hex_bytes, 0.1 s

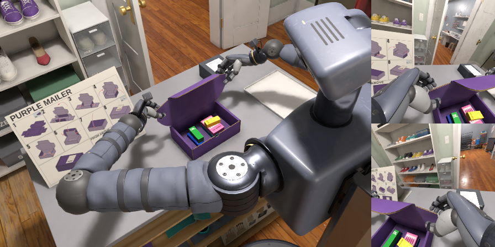R 77 816 1002, -61 67 -42, -58 -2 82, 29, tips 15 25 125, 21 69 126, 4 69 125, -13 69 122, -27 71 109. L -163 813 832, 60 67 44, 58 2 -82, 29, tips 15 -25 124, 20 -69 126, 4 -69 126, -12 -69 122, -27 -71 109. Base. Camera 988, -6 73 68, 100 8 0

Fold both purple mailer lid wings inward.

800800800800800800B21800800800800800800800800800800800800800800800800800800800800800B34800800800800800800800800800800800800800800800800800800
